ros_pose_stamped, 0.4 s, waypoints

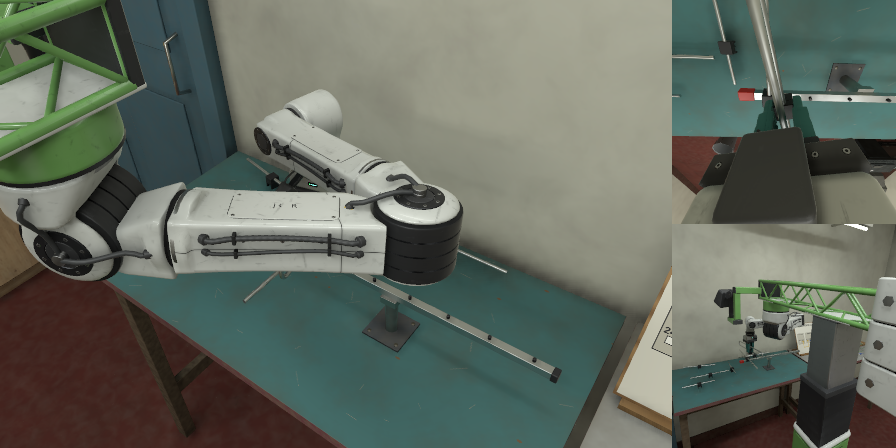R 717 -15 977, 0 0 -100, 21 -98 0, 25. Base. Camera 124 -540 1656, 58 49 -65, 60 -80 -5
pose: {position: {x: 0.7172, y: -0.0145, z: 0.9771}, orientation: {x: -0.995, y: -0.105, z: -0.002, w: 0.002}}
gripper: {position: 0.0254}
base: {forward: 0.0000, left: 0.0000, turn_left: 0.000}

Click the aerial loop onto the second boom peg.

pose: {position: {x: 0.7019, y: -0.0603, z: 0.9626}, orientation: {x: -1.000, y: -0.006, z: 0.000, w: 0.001}}
gripper: {position: 0.0004}
